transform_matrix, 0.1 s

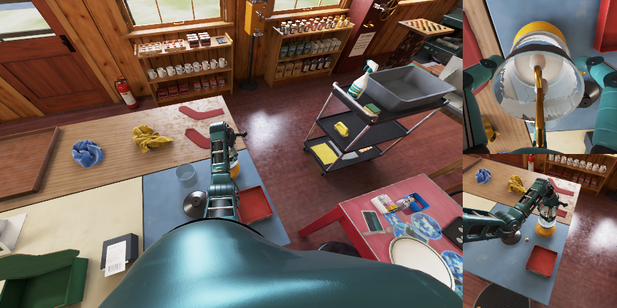R 604 -157 995, 0 0 -100, -80 60 0, 107, tips 0 -63 152, 53 30 152, -53 31 152. Camera 99 -22 1710, 55 -18 -81, -31 -95 0
matrix: -0.596 -0.803 -0.001 0.604 -0.803 0.596 0.004 -0.157 -0.002 0.003 -1.000 0.995; gripper: 0.107; thumb: 0.000 -0.063 0.152; index: 0.053 0.030 0.152; middle: -0.053 0.031 0.152

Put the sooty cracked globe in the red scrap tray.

matrix: -0.596 -0.803 -0.001 0.604 -0.803 0.596 0.003 -0.157 -0.002 0.002 -1.000 0.996; gripper: 0.089; thumb: 0.000 -0.050 0.152; index: 0.033 0.020 0.151; middle: -0.035 0.021 0.151
